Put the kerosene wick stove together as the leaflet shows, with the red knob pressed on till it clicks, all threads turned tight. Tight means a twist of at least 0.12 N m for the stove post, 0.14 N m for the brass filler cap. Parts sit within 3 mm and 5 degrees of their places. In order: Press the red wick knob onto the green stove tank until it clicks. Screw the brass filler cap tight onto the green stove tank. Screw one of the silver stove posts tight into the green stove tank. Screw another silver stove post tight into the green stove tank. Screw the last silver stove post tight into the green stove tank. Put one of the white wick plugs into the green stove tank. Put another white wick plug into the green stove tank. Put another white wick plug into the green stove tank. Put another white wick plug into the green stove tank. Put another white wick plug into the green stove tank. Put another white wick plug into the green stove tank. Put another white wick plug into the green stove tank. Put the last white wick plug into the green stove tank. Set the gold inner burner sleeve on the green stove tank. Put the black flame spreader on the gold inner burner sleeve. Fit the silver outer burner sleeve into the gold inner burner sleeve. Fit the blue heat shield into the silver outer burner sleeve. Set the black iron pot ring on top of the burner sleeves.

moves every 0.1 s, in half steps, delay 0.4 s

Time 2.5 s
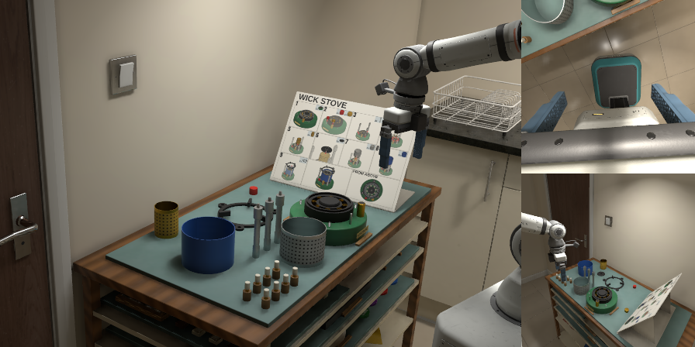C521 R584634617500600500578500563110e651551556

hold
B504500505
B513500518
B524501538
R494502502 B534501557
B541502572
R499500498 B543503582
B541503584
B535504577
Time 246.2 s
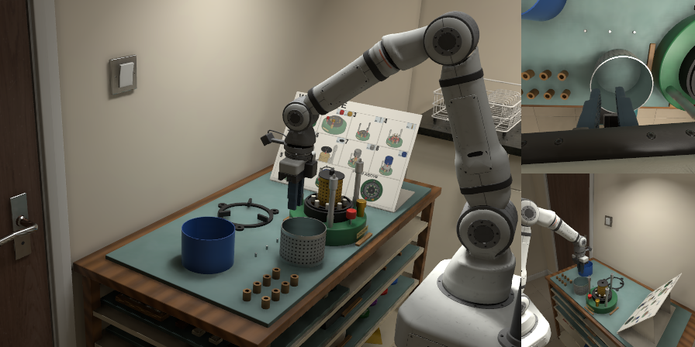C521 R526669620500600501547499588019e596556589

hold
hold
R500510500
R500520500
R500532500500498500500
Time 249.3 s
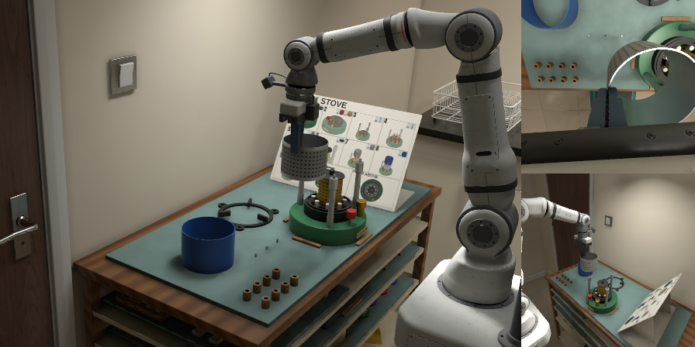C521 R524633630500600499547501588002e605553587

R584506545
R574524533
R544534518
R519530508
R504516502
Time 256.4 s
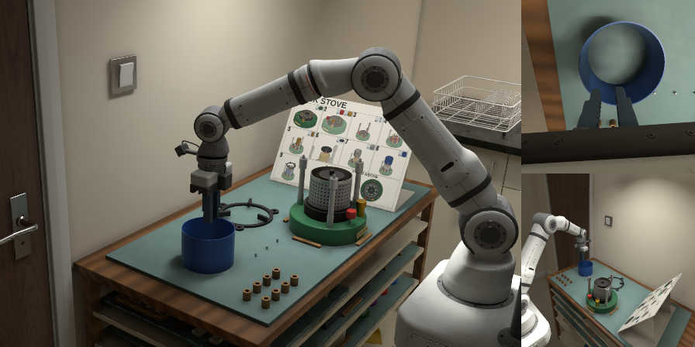C521 R474673607501600500547500588019e559578590

R500498500
R500498500
hold
R502506499
R502514499
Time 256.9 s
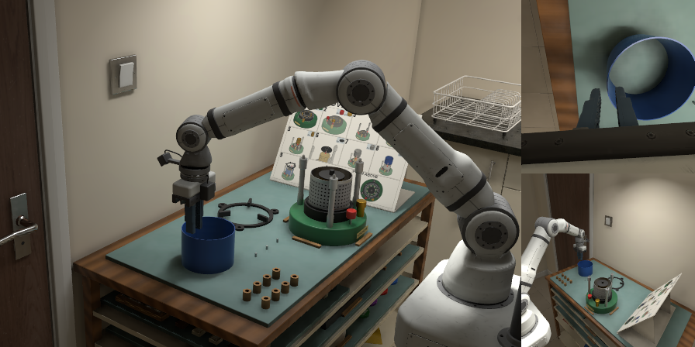C521 R467676602500600500547500588019e553583588

R500524500
R500528500500498500500
R502524499
R502514499
hold
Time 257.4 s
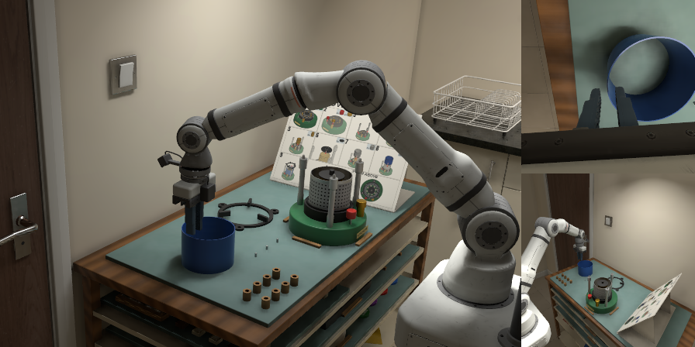C521 R467677601500600500547500588019e553583588

R500500500500500500482
R500500500500502500500
R500500500500504500500
hold
hold
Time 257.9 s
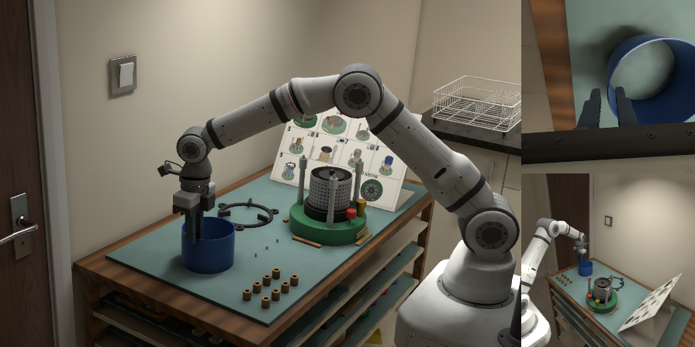C521 R467682601500600500546500589019e551585588

hold
hold
R501478502
R505456506
R515430519
R526414535
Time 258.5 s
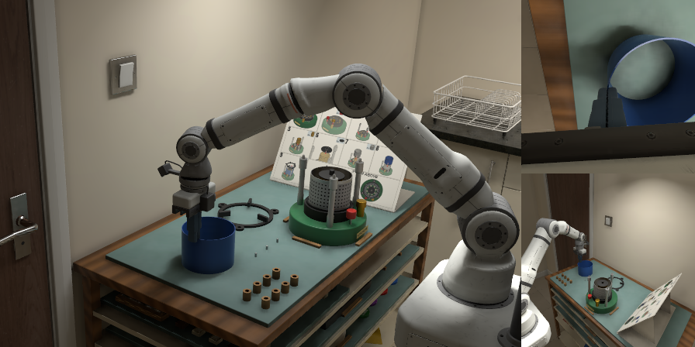C521 R467683601500600500547500588001e551585588

R538412552
R545422561
R550434567
R554438572
R560442570
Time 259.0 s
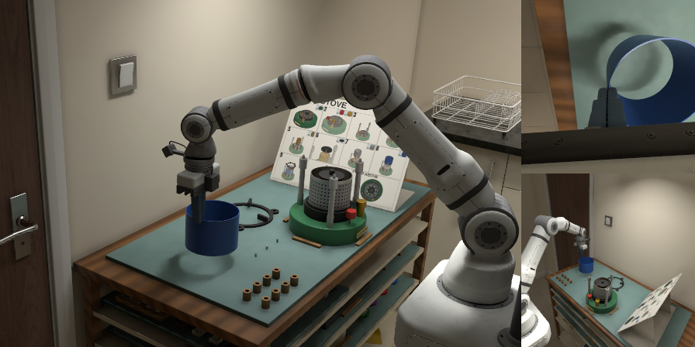C521 R470669606500600500548500588001e557579589

R566444565
R572446560
R579448555
R583450548
R585452544
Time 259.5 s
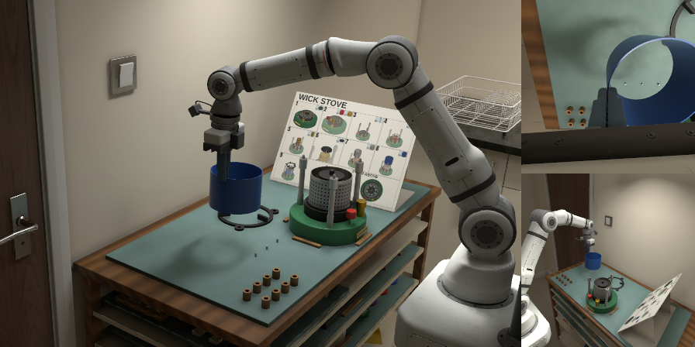C521 R484651624500600499548501588001e570570595

R588454541
R590454537
R593458535
R596462532
R599470532
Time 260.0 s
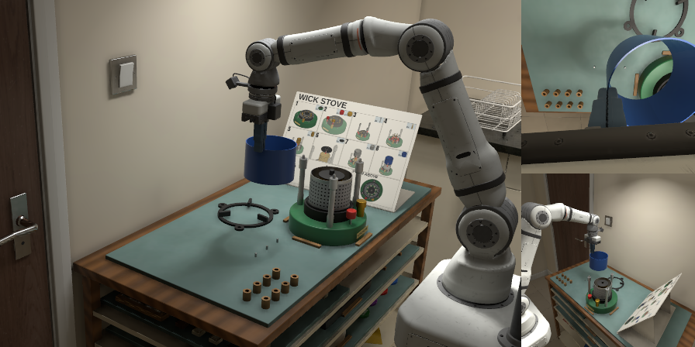C521 R505637639499600499547501588001e587561597

R596482532
R583506528
R562530522
R536536512
R515530506
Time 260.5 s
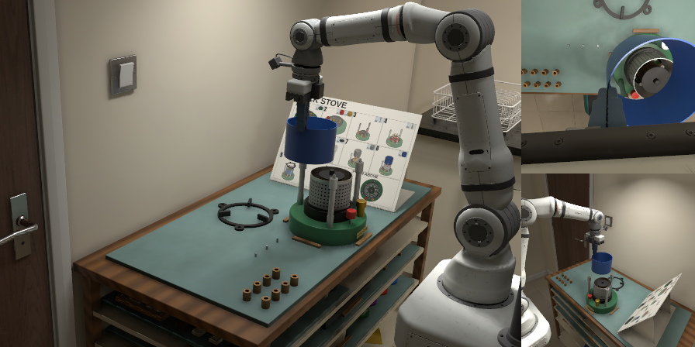C521 R531627649499600499547501588001e605554593

R504518502
hold
hold
hold
R497510500504500499500
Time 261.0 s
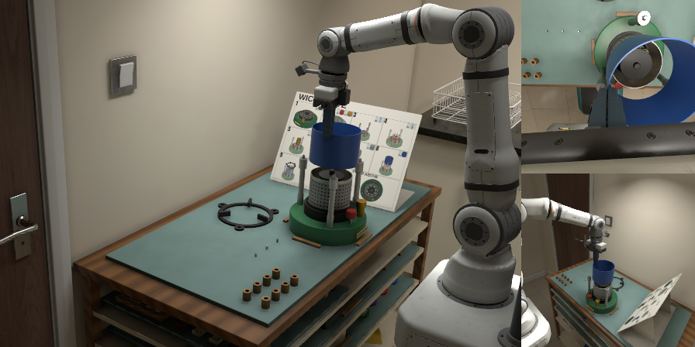C521 R545633654499600499547501588001e611553590

R494526499506500498500
R496542498505500496500
R497552500
R499560498
R500564500
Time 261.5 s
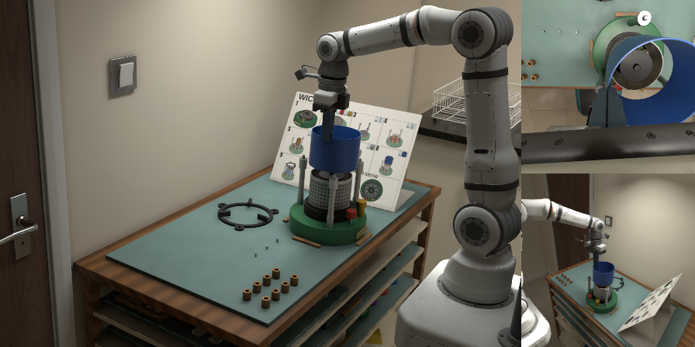C521 R545635654500600501547499588001e611553591

R500562500
R500554500
R502538499
R500520500
R500508500
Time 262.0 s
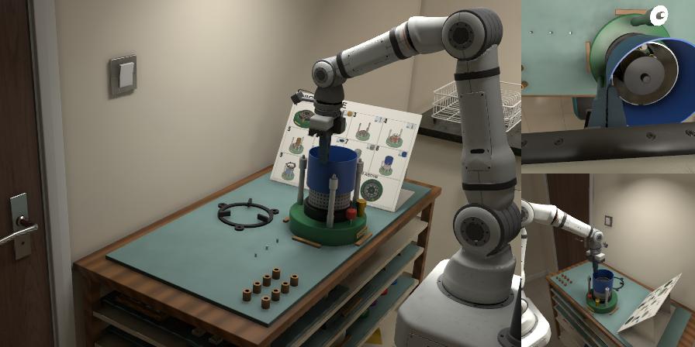C521 R544651654501600502547497588001e607554594

hold
hold
hold
hold
R502500499
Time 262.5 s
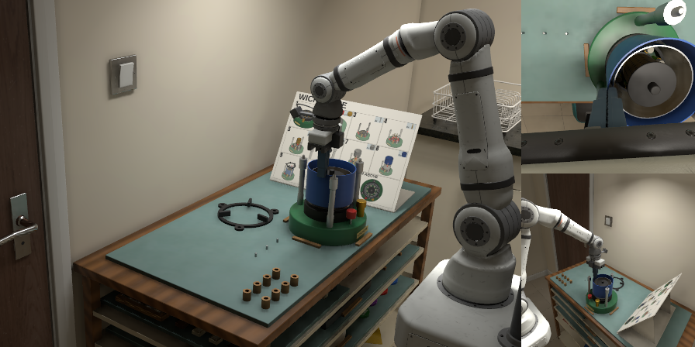C521 R544659654501600502548497588001e604555596

R502504499
R503506500
R501508502
R500510500
R500510500
R500508500
R502508499
R502510499
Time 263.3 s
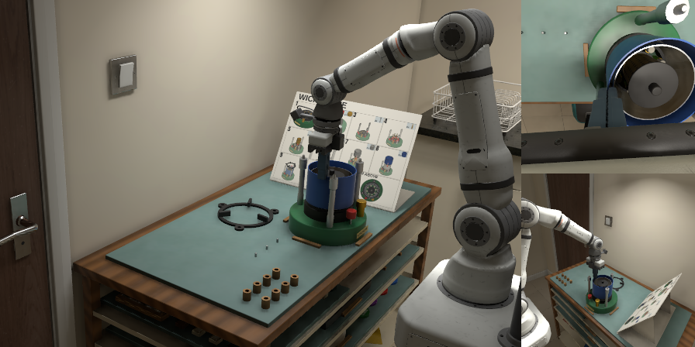C521 R545661654501600502548497588001e604555597

R500498500
hold
hold
hold
hold
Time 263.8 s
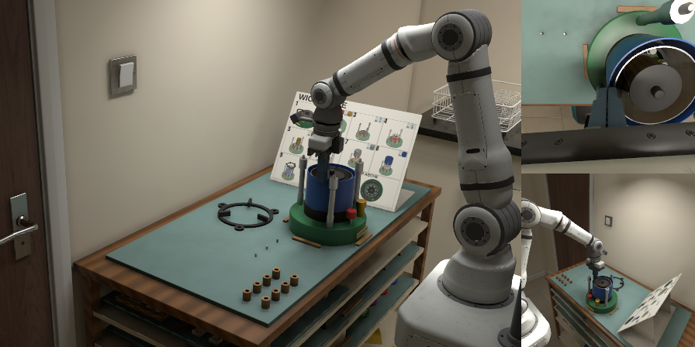C521 R544663654501600503548497588001e603556598

hold
R500500500500500500510
R502500499500498500508
hold
hold
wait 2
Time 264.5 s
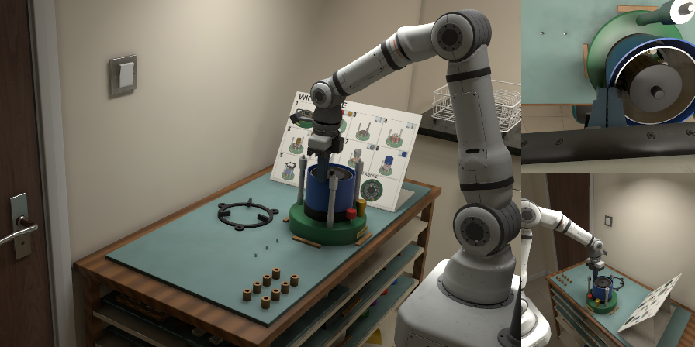C521 R544662654501600502548497588001e603556598

R498482501
R494464505500502500517
R470462520500504500500
R442474540498506501500
R421496555498508501500
R413512561500508500500
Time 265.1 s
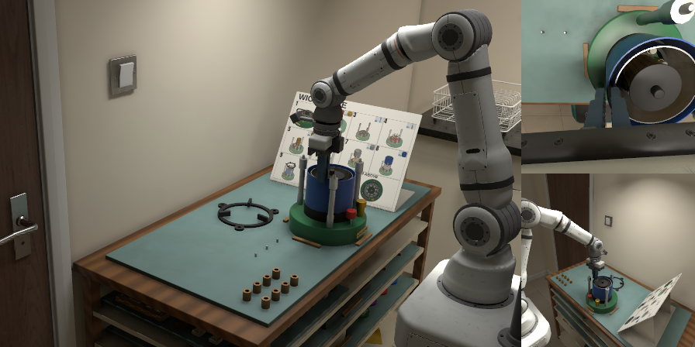C521 R544661654501600502547497588007e603555597

R410524561500510500500
R410532558500512503500
R419540546500510503500
R432550530501508502500
R453574512501510502500
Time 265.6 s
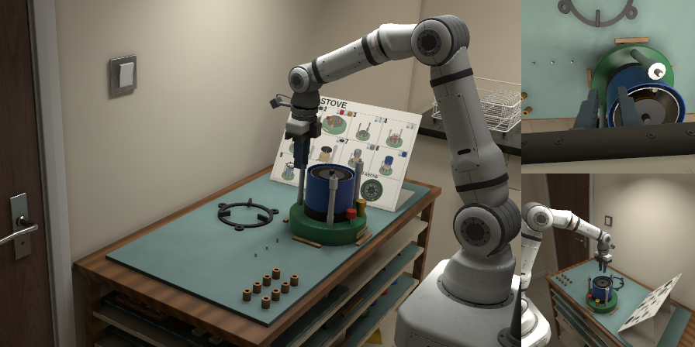C521 R528657664501600502552498585024e592561606

R474596503500510503500
R489602499500508503500
R493594498500506500500
R497570497500504500500
R500544500
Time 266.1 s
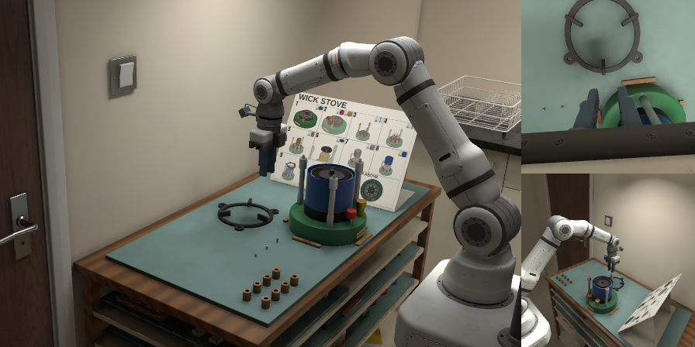C521 R509670675501600501560499580024e575576619

R503518500500502503500
R500506500
R500500500500500500500
hold
hold
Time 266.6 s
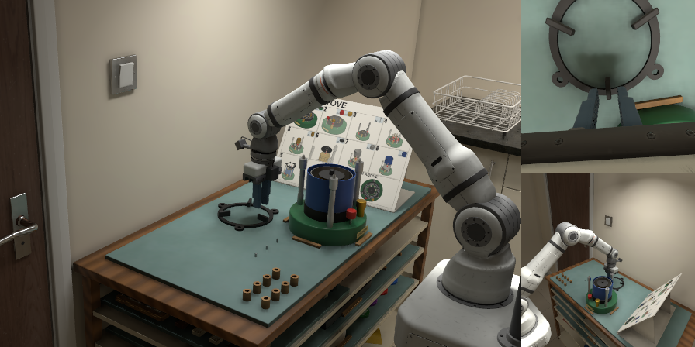C521 R507692674500600501564499577024e568584623

R502508499
R500518497500498500500
R499530498
R499536498
R500530500
R500518500500500500476
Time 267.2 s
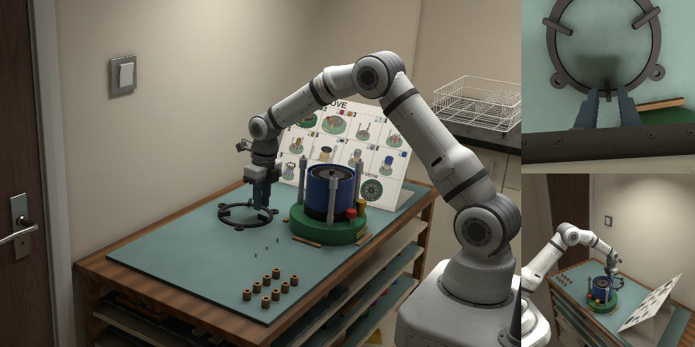C521 R507693674500600500564500576024e568584624

R500508500500502500500
R500502500500504500500
hold
hold
hold
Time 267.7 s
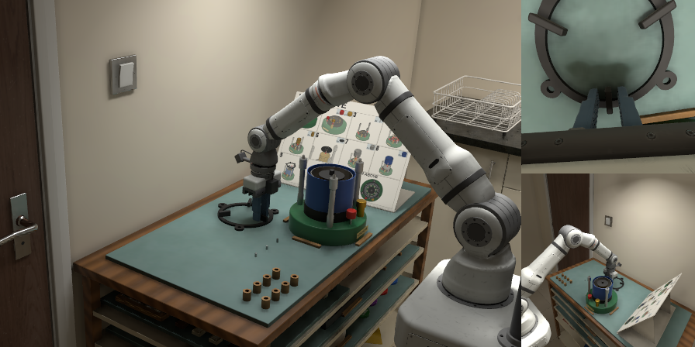C521 R507701674500600500564500577022e566588626

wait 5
R500478500
R502452499
R503422500501498502500
R503398500
R504388502500498500500
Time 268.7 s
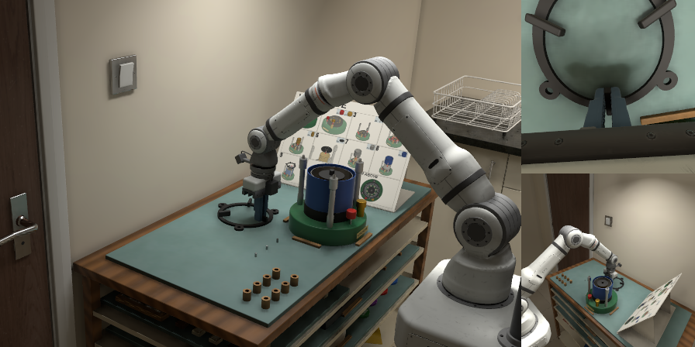C521 R507701674500600500565500576008e566588626

R507388502500496500500
R510390502501496502500
R514390504501496502500
R522396505500496500500
R532406507500496500500
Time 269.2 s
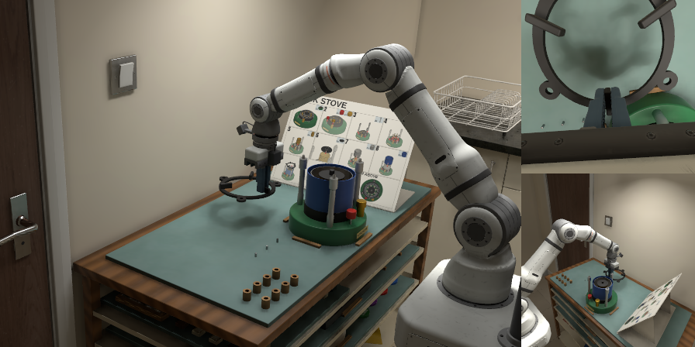C521 R507677674500600500564500577008e572579621

R552432509
R570456507501496502500
R589472494
R599478478500496500500
R603482465500496500500
